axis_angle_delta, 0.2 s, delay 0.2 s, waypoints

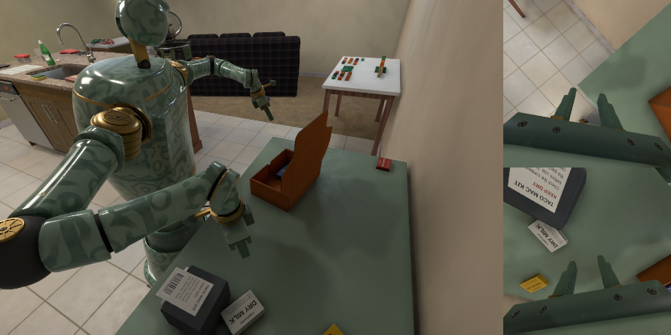R 368 -387 137, 14 5 -99, -34 94 0, 39. L 471 351 132, 41 9 -91, 19 -98 -1, 40. Base. Camera 422 -737 638, -4 80 -60, 100 2 -5

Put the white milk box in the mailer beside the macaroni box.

right position: 1.8 -8.0 -3.1; rotation: -0.23 0.43 0.87 18.3; gripper: 7.8
left position: 0.0 0.0 -0.1; rotation: 0.30 -0.79 0.53 0.5
base: 0.0 0.0 0.0
